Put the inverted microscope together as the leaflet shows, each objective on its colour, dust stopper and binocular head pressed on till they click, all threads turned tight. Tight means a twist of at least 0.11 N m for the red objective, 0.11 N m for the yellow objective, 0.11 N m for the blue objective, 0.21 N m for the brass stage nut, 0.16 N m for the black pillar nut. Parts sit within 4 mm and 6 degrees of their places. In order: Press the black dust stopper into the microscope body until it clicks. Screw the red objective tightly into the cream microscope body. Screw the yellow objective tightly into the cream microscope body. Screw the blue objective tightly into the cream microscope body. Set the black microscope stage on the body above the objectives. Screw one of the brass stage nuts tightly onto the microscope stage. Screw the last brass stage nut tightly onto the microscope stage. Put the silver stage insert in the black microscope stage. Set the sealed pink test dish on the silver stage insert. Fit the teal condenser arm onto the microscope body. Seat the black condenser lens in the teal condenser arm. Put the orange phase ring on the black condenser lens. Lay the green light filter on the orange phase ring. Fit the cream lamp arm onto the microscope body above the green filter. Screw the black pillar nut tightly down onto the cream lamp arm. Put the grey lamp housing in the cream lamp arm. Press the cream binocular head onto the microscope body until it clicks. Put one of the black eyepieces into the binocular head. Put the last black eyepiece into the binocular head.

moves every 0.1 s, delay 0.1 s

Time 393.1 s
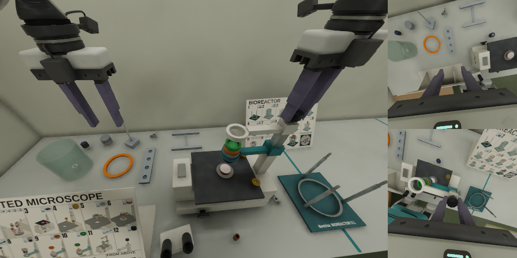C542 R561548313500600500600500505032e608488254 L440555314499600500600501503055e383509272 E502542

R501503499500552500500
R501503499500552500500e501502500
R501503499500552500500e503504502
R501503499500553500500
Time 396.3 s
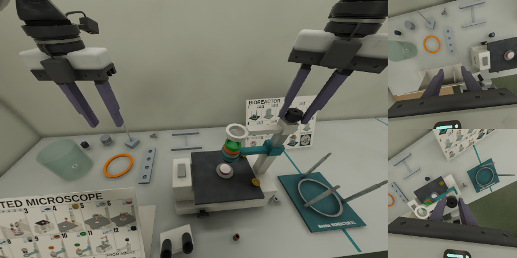C542 R561549313500600500590500456038e611496259 L440555314499600500600501503055e383509272 E502542

R500500500500447500500
R499500500500447500500
R500500500500448499500e501507505
R500500500500448499500
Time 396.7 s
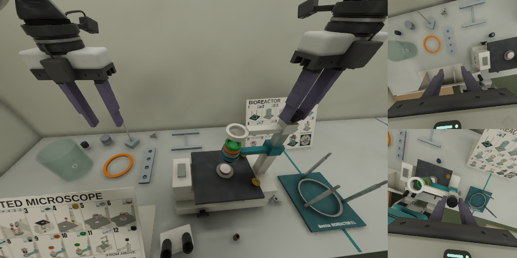C542 R561548313500600500594500535038e612500261 L440555314499600500600501503055e383509272 E502542

R500500500500447500500e501506504
R500501500500447500500
R500500500500448500500
R500500500500448500500e500506504
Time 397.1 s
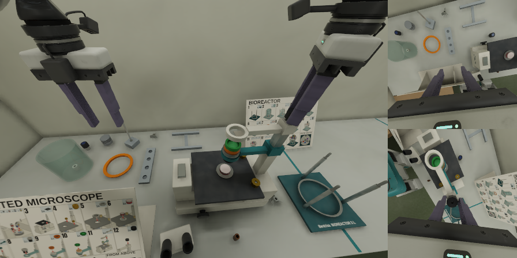C542 R561549313500600500539500592038e613503263 L440555314499600500600501503055e383509272 E502542

R500500500500447500500
R500500500500447500500e500501500
R500500500500448500500e500497498
R500500500500448500500
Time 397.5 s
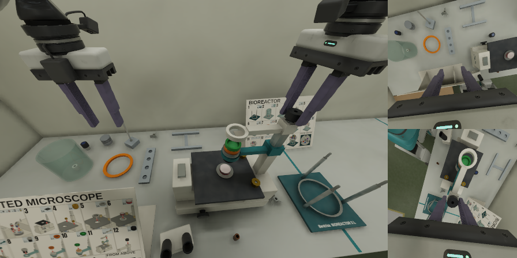C542 R561548313500600500452500587038e613505264 L440555314499600500600501503055e383509272 E502542

R500500500500447500500e500500500
R500500500500447500500e500497498
R500499500501448500500
R500500500501448500500e501505502
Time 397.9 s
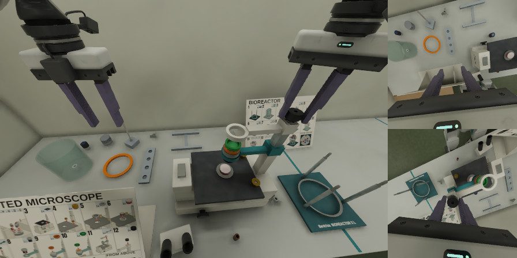C542 R561548313500600500403500525038e613506265 L440555314499600500600501503055e383509272 E502542

R500501500500451500487
R500500500500470500500
R500500500500494500500
R500500500500521500500e499494497
